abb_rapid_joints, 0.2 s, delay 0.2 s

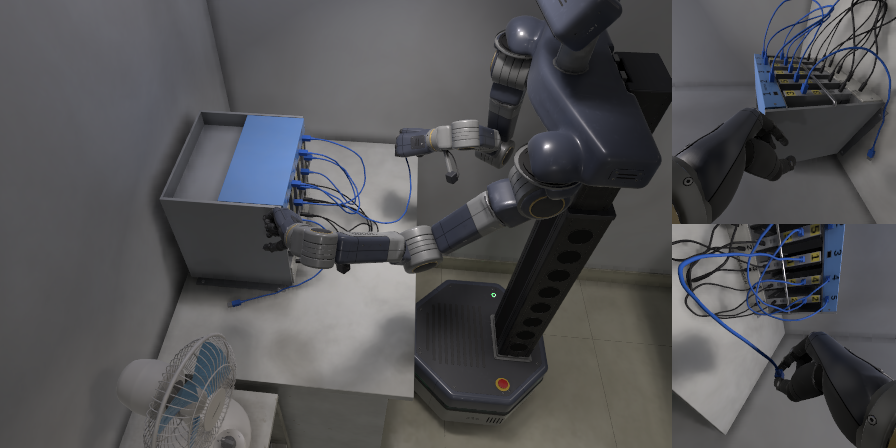R joints -66 -2 11 130 -58 -108 0, 332 -156 239, 13 -65 -74, 98 18 1, 1, tips 14 35 124, 17 59 126, 6 45 63, -10 43 56, -22 41 51. L joints 6 49 24 76 38 -99 -117, 638 247 310, 72 -4 -69, 1 100 -5, 9, tips 15 -30 124, 15 -64 125, 7 -43 74, -10 -40 66, -22 -39 59. Torso joints 631. Base. Camera 391 948 1234, 8 -63 -77, -99 -11 -2
T_ROB_R: MoveAbsJ [-65.7,-1.8,11.2,129.8,-58.0,-108.2,0.5], vmax, fine, tool0;
T_ROB_R: g_MoveTo 1.5;
T_ROB_R: Set_thumb [13.9,35.4,124.1];
T_ROB_R: Set_index [17.2,58.6,126.2];
T_ROB_R: Set_middle [6.5,45.3,63.1];
T_ROB_R: Set_ring [-10.2,43.1,56.1];
T_ROB_R: Set_little [-22.0,41.5,51.2];
T_ROB_L: MoveAbsJ [6.5,49.1,23.8,75.8,38.1,-99.1,-117.3], vmax, fine, tool0;
T_ROB_L: g_MoveTo 8.6;
T_ROB_L: Set_thumb [15.3,-30.1,124.3];
T_ROB_L: Set_index [15.3,-64.0,125.4];
T_ROB_L: Set_middle [6.6,-43.4,74.3];
T_ROB_L: Set_ring [-9.6,-39.9,65.9];
T_ROB_L: Set_little [-21.6,-38.7,59.3];
Set_torso [630.7];
Set_base [0.0,0.0,0.0];

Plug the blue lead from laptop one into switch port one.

T_ROB_R: MoveAbsJ [-61.7,6.8,14.0,132.4,-47.1,-100.1,-19.1], vmax, fine, tool0;
T_ROB_R: g_MoveTo 0.0;
T_ROB_R: Set_thumb [15.9,50.5,118.9];
T_ROB_R: Set_index [18.4,43.4,120.7];
T_ROB_R: Set_middle [6.5,45.3,62.9];
T_ROB_R: Set_ring [-10.3,43.6,55.5];
T_ROB_R: Set_little [-21.2,41.5,51.6];
T_ROB_L: MoveAbsJ [6.4,49.0,23.8,76.0,37.9,-98.9,-116.9], vmax, fine, tool0;
T_ROB_L: g_MoveTo 8.8;
T_ROB_L: Set_thumb [15.8,-30.0,124.3];
T_ROB_L: Set_index [15.1,-63.8,125.4];
T_ROB_L: Set_middle [6.5,-43.5,74.4];
T_ROB_L: Set_ring [-9.6,-39.9,65.8];
T_ROB_L: Set_little [-21.3,-38.7,59.1];
Set_base [0.0,0.1,0.0];
